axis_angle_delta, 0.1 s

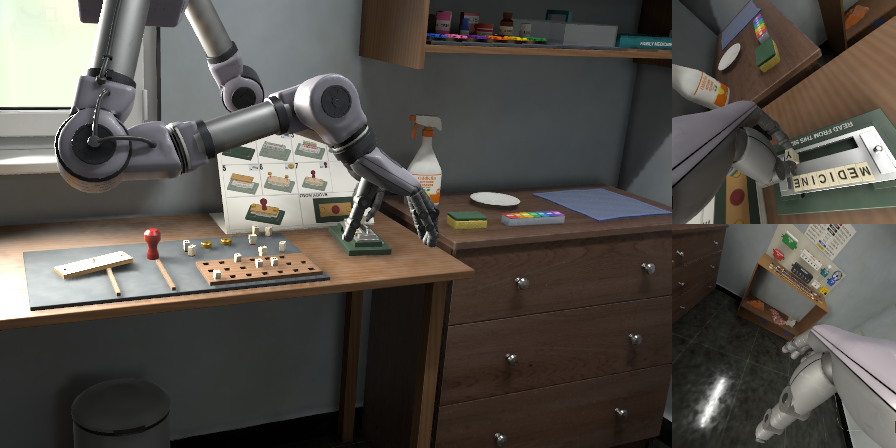R 385 -348 1072, 0 0 -100, 100 0 0, 96, tips 15 -12 123, 26 105 124, 5 106 125, -16 106 122, -40 102 103. L 511 462 863, -22 -3 -97, -90 -39 21, 5, tips 15 -32 124, 21 -59 126, 5 -45 63, -12 -43 56, -28 -40 51. Base. Camera 127 -1410 1413, 16 94 -29, 99 -15 6

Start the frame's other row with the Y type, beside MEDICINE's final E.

right position: 0.0 0.0 0.0; thumb: 0.0 0.0 0.0
left position: 0.0 0.0 -0.5; rotation: 0.71 -0.70 -0.07 0.2; gripper: 0.0; thumb: 0.2 -1.2 -0.3; index: -0.1 1.2 -0.4; middle: 0.0 0.0 0.0; ring: 0.0 0.0 0.0; little: 0.0 0.0 0.0
base: 0.0 0.0 0.0
